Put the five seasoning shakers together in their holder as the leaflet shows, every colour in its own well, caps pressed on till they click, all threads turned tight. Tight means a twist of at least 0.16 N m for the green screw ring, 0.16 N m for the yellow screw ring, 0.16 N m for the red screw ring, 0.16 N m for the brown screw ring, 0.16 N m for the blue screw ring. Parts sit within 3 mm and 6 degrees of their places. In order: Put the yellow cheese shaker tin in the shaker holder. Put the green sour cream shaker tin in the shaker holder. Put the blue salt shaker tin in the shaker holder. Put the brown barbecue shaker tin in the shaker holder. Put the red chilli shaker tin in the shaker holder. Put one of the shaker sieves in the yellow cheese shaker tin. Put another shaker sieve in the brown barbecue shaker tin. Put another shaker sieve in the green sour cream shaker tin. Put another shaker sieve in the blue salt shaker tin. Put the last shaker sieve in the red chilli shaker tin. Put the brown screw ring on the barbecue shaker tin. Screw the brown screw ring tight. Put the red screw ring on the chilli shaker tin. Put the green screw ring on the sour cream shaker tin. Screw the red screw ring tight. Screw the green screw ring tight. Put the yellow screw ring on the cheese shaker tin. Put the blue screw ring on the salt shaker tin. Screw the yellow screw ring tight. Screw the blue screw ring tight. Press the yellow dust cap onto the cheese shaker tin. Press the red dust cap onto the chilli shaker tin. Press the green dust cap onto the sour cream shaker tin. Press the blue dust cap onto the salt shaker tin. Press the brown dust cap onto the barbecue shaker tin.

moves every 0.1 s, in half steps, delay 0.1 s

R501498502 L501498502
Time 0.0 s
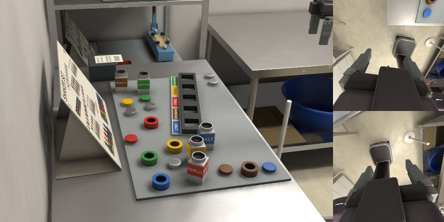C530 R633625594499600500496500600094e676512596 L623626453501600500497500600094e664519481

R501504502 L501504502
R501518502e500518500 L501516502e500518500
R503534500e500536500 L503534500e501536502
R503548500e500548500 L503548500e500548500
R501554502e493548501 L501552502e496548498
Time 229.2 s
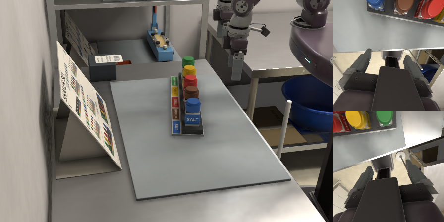C530 R559648641498600500493500600094e607538645 L561649570501600500503500600094e609541561

hold
hold
hold
hold
hold
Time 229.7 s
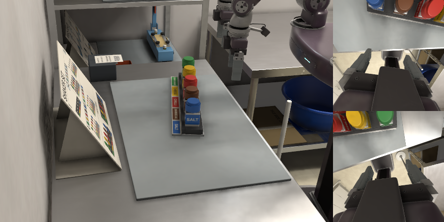C530 R559648641498600500493500600094e607538645 L561649570501600500503500600094e609541561

hold
hold
hold
hold
hold
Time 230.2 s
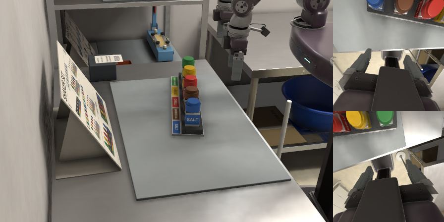C530 R559648641498600500494500600094e607538645 L561649570501600500503500600094e609541561

done
